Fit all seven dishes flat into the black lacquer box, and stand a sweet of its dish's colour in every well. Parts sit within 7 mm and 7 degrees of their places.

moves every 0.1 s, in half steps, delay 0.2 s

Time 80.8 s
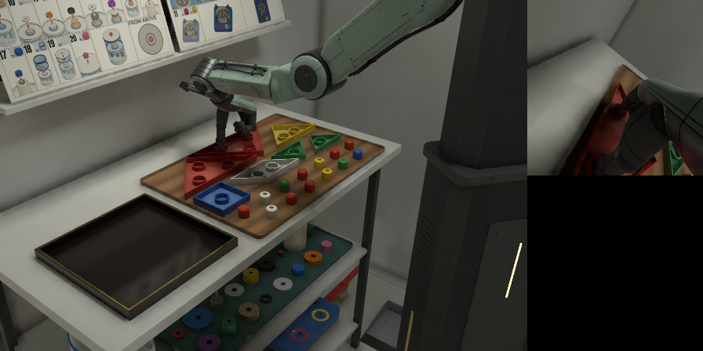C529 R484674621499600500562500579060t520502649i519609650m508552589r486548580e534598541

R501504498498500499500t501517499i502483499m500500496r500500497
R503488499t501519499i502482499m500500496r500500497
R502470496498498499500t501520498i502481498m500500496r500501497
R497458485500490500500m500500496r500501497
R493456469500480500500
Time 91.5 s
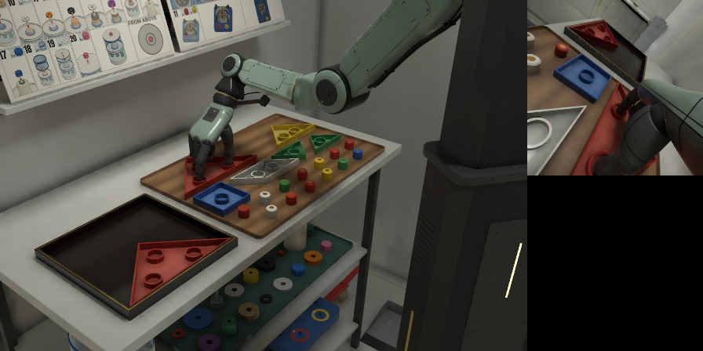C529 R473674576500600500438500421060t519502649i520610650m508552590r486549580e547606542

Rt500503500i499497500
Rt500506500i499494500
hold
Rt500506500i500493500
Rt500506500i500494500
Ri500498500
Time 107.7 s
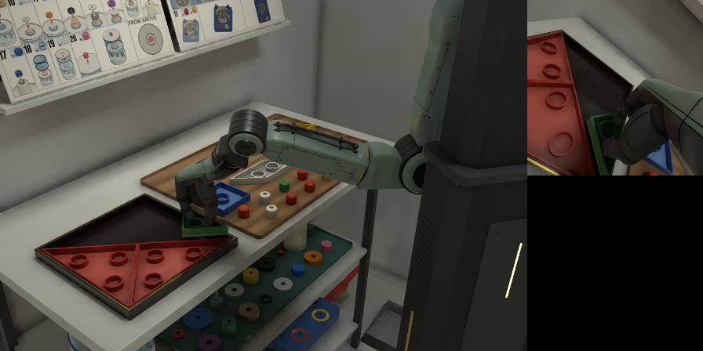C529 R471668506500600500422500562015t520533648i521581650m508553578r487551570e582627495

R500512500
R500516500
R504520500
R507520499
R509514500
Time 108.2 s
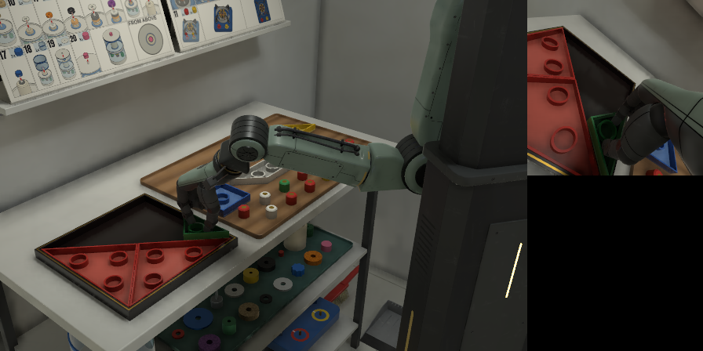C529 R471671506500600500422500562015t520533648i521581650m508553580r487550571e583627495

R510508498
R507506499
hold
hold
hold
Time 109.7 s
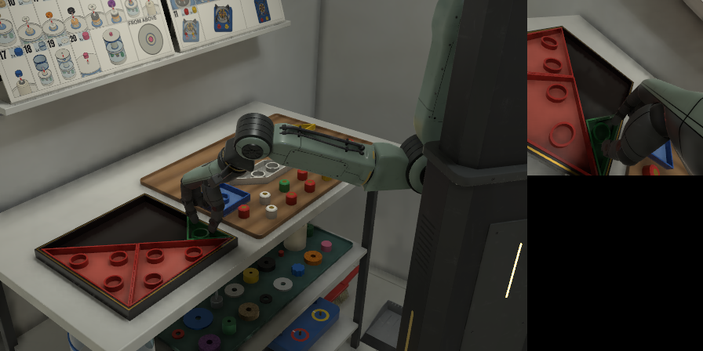C529 R474668508500600500422499562017t520531648i521583650m508553580r487550571e585628495

R522498618i499501500m500499504r500499505
R521504610500498500500m500500503
R515512584
R509524548
R503526520
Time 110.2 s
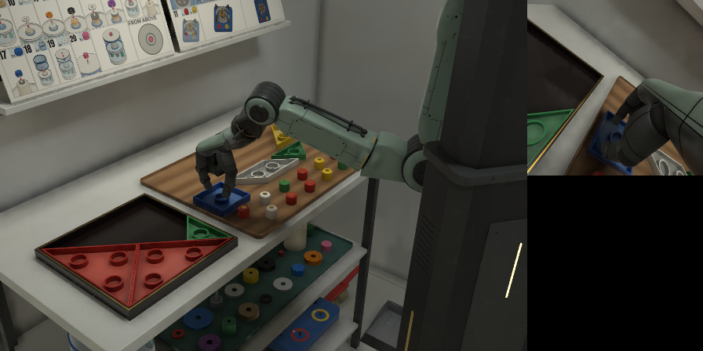C529 R479664536500600499421501561019t520529648i520584650m508552588r487548579e586628497

hold
R502502501
hold
hold
R500504500500502500500t500495500i500504500
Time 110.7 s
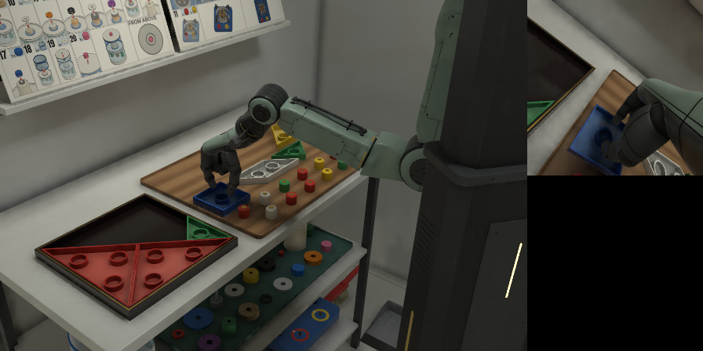C529 R481668543500600500421500561020t520529648i520584650m508552589r487548579e586628498

R498510499
R499514497
R499516497
R500520500
R500520500
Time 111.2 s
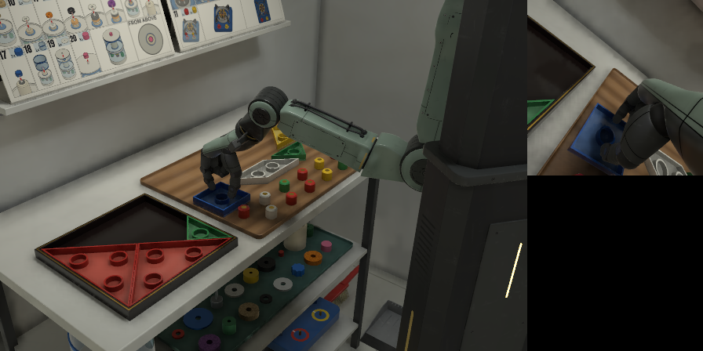C529 R481670543500600500422500562026t520525648i520588650m508552589r487548579e586628497

R500514500
R500508500
hold
hold
Rt500504500i500498500
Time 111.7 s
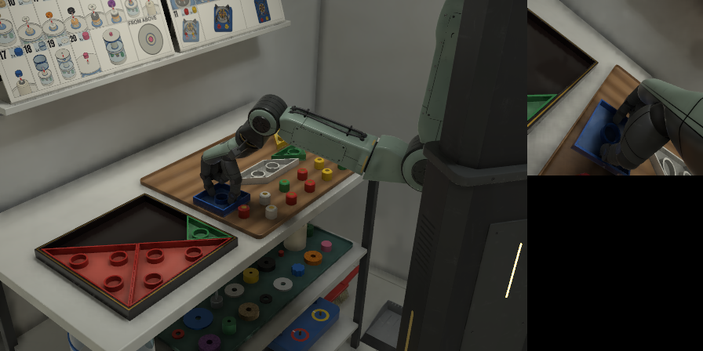C529 R480674543500600500422500562026t520525648i520587650m508552589r487548579e587628497

Rt500505500i500496500
hold
Rt500504500i500496500
Rt500499500i500496500
Ri501496500
Ri501495500
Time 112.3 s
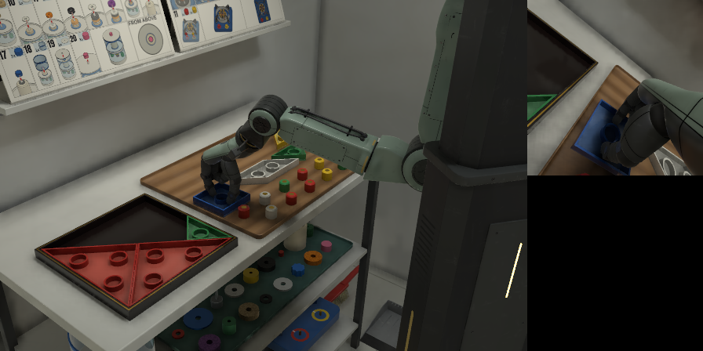C529 R480674543500600500422500562021t520528649i520585650m508552589r487548579e587628497

Rt500499500i501495500
Ri500495500
Ri500495500
Rt500505499i500496499
Rt501510499i501492498m500500497r500501497
Rt501515498i502489497m500499496r500500496
hold
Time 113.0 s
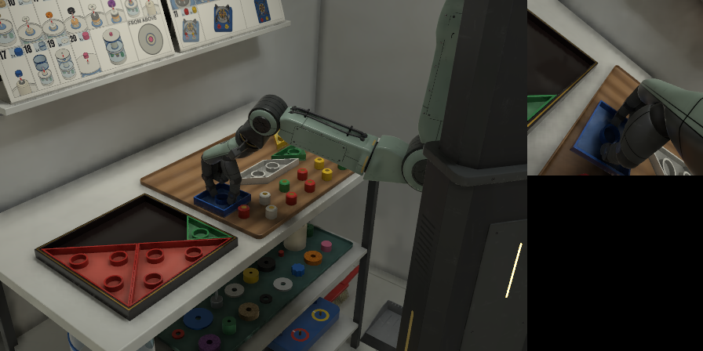C529 R480674543499600500422500562021t519526649i520579650m508552589r487548579e587628497

R501494498t501514497i502487497m500500496r500500497
R500476500m500500496r500500497
R488458489500492500500m500500496r500500497
R470450466500478500500m500500496r500501497
R451458443501464498500m500500496r500501497
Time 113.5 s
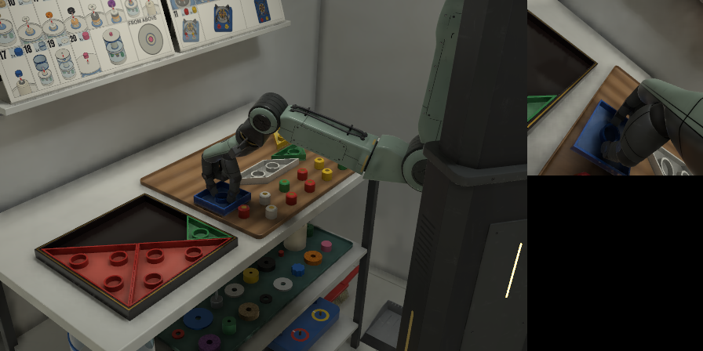C529 R481672543500600500422500562018t520529649i521579650m509552583r487549574e587628497

R436478424500452500500
R425492414498444499500m500501497r500501497
R424498413498444499500
R426500417499446502500
R434504423499450502500m500501498r500502499
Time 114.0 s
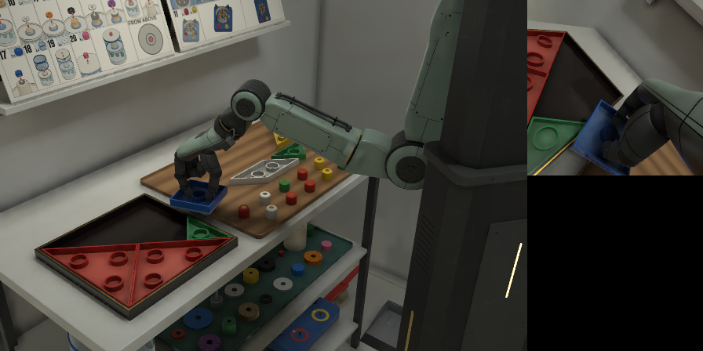C529 R466663526501600501404500529018t520529648i521579650m509552578r487550570e577627500

R450512440497462501500
R469520464497476501500
R486518484497488501500
R496508495
R500502500499500502500
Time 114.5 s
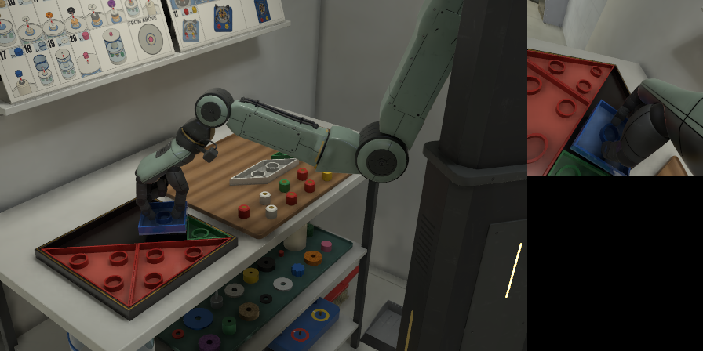C529 R451666508501600501401501490019t520529648i521579650m509554575r487552568e563624501

hold
hold
R498502499
R496502500
R496502500
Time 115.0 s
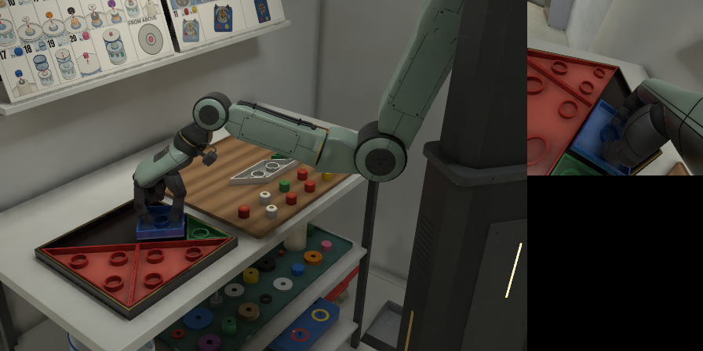C529 R450667507500600500401500488019t520529648i521579650m509554575r487552568e563624501

R498506499
R501512498
R503516499
R503518499
R505520498
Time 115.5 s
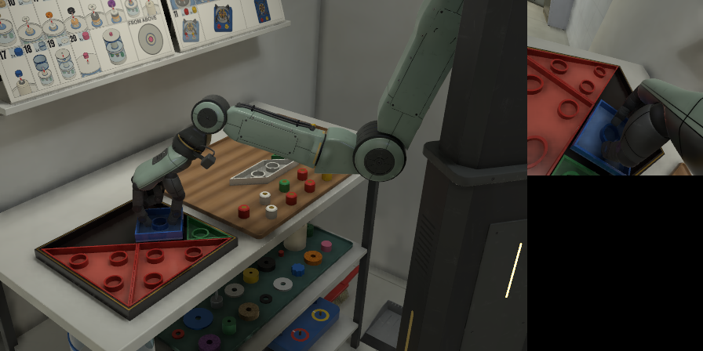C529 R449669507500600500401500488019t520529648i521579650m509554575r487552568e562624501

R508516497
R506508497
R504502497
R503502499
hold
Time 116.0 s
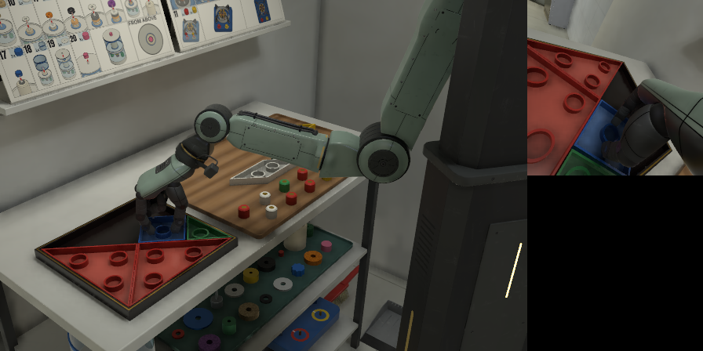C529 R451674507500600500401500488019t520529648i520579650m509554575r487552568e564624500

hold
Rt500506499i501493499
Rt500499500i500499500
R500500500i500501500
hold
Rt500499500i500501500
Ri500501500
Rt500497500i499504500
hold
Rt500499500
Ri500502500
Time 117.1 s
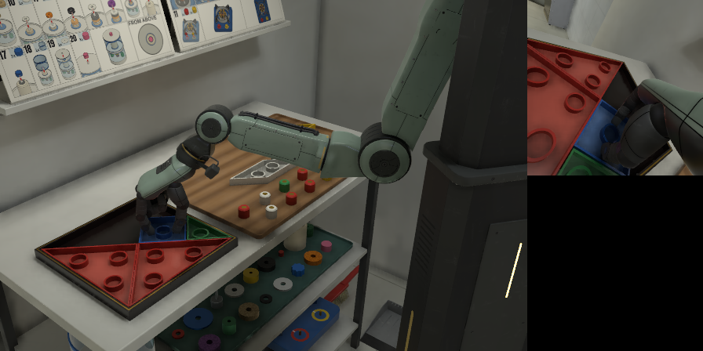C529 R451674506500600500401500488023t519526649i520582650m509554575r487552568e565624500

Rt500502500
R500498500
R500486500
R500468500i500501500m500499503r500499503
R512458515500498500500m500499507r500497507
R532456543500494500500r500497508
R551466571500490500500m499500507r500498508
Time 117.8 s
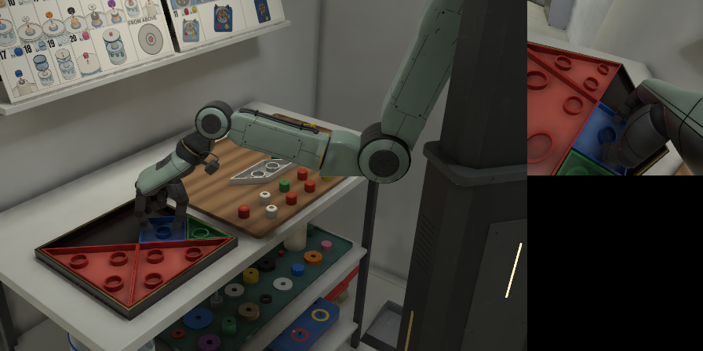C529 R451670506500600500401500488024t520526649i520585650m509554576r487552568e564624500

R565480592498488499500m499500507
R573492603498488499500r500500503
R576496605501486498500m500499504
R576496605501486498500m500500502r500500501
R574496604501486498500m500500502
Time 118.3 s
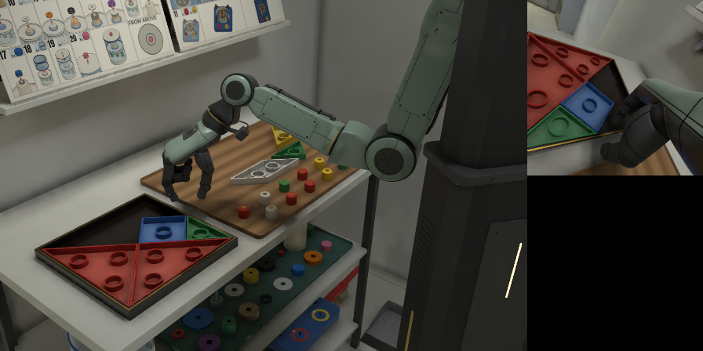C529 R465662527499600499402499479024t520526649i520586650m508552587r487549579e571625505

R573496606501486498500
R575496607500488496500
R576496605500488496500
R576494605501486498500
R572494600501486498500
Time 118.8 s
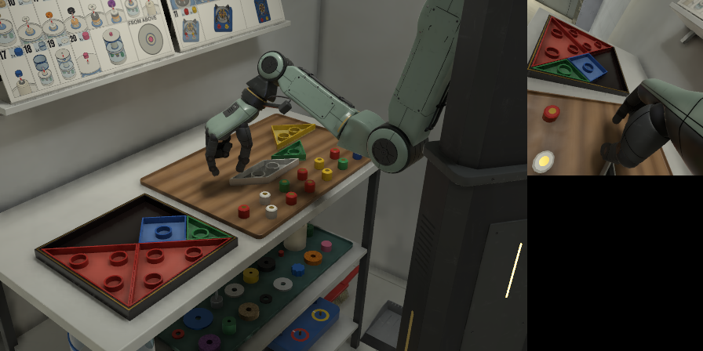C529 R486661555499600500406499466024t520526649i520586650m508552589r487549579e573625513

R566494593501488498500
R554496578501492498500
R538498556500494496500
R524498533500496496500
R510500512501498498500
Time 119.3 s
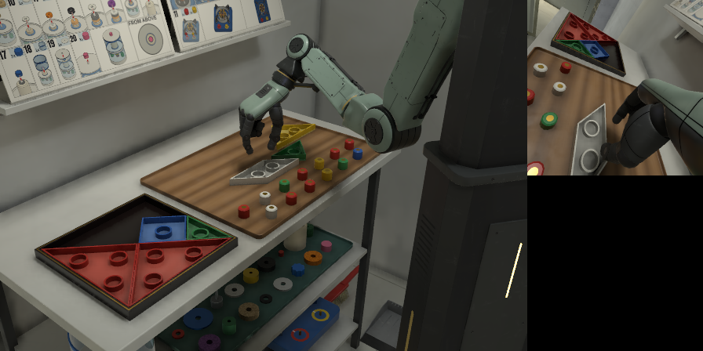C529 R504659581498600500410498456024t519526649i520586650m508552589r487549579e573621527

hold
hold
hold
hold
Re501490498
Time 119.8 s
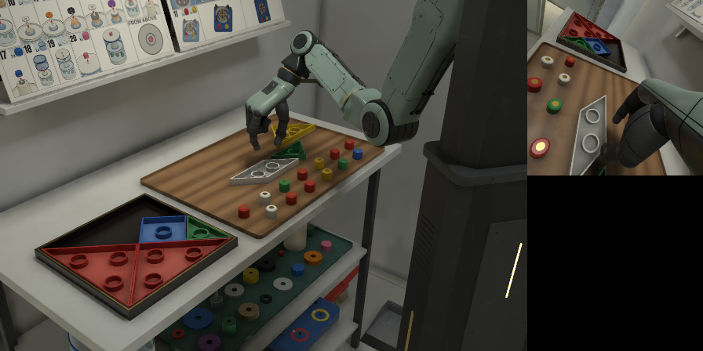C529 R508659585500600500411500454024t519526649i520586650m508552589r487549579e572620530

Re502480496
Re502476496
Re502478496
Re502482496
R500500500
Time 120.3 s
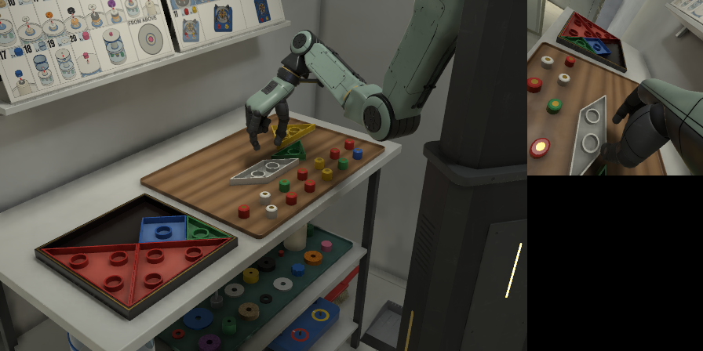C529 R507659585500600500411500454024t519526649i520586650m508552589r487549579e573616530

hold
hold
hold
R511502513500492500500t500501500i500497500
R525506531500482500500t500502500
R541510551500470500500t500507499i500492499m500500498r500500498
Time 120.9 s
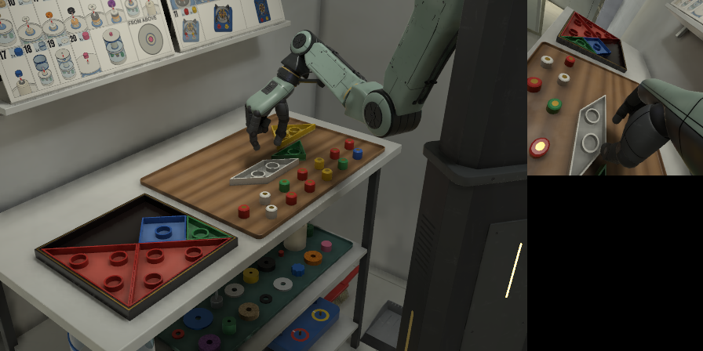C529 R507659585500600500411500454024t519526649i520586650m508552589r487549579e573614529

R555516567500462500500t500501500i500498500m500501500r500500501
R558518571500460500500i500501500r500500501
R555518567501462498500i500503500
R538522544501474498500m500500501
R518528521501486498500
